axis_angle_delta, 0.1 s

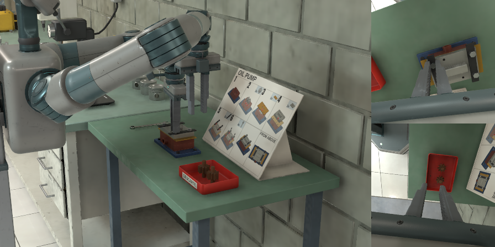R 480 -302 243, 0 0 -100, 100 0 0, 30. L 524 -31 93, 0 0 -100, 11 99 0, 12. Camera -249 -1834 756, 39 87 -31, 91 -41 0

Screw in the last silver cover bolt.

right position: 0.0 0.0 0.0; rotation: -1.00 0.02 0.09 0.1
left position: 0.0 0.0 0.0; rotation: 0.00 0.00 -1.00 35.5; gripper: 0.0
